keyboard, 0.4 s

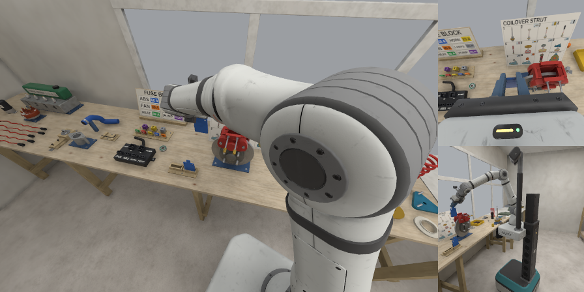R -79 381 525, 16 70 70, 97 0 -23, 22. Base. Head 31 48. Camera 765, 0 74 67, 100 0 0

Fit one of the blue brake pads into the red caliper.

> d83 r19 s2 x22
